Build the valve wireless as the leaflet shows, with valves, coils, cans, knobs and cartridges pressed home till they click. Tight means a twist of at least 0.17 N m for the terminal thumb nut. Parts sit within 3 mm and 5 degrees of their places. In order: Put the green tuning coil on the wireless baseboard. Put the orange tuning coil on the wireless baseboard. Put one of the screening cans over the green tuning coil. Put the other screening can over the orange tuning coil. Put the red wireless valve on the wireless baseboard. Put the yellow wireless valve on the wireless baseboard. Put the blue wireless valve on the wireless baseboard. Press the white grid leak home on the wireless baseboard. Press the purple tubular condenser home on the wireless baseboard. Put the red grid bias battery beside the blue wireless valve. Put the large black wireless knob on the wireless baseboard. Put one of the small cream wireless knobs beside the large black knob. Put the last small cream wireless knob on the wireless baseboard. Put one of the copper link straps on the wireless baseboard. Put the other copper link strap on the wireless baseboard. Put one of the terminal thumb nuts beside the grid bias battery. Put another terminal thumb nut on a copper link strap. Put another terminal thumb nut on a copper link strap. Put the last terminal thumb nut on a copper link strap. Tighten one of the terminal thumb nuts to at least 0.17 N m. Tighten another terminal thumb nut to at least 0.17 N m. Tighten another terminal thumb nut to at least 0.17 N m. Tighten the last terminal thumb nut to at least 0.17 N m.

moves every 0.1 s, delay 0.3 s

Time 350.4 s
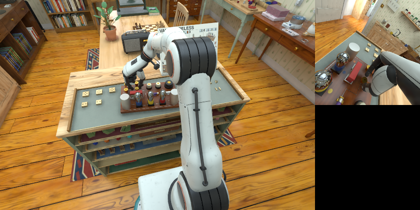C551 R465654408500600500401500485014t516539678i522587678m509562605r486557594l470556585e519552325

R530499504t501508498
R515500508t498500500
R498500511t497497501
R494499517t498496501i499498500
R499499521
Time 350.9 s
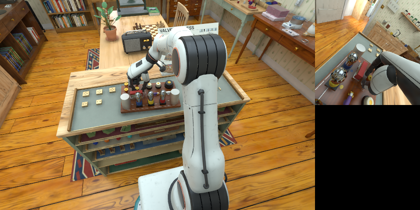C551 R472654405499600500401499485006t524549676i522590678m509562605r486557594l470556585e522548322

R506500519i499493499
R502500512i500491498
R482499502i501490498
R471499494
R485499491i500499500
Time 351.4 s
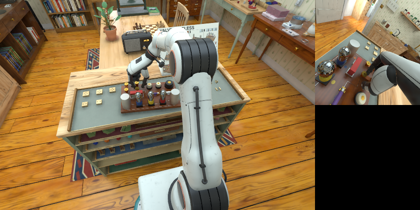C551 R471654413500600499401500485011t522545677i521593679m509562605r486557594l470556585e521553328

R503499488t500501500i500503500
R507500482
R503499479t505503500
R496499481t507506499
R500499486t507509498
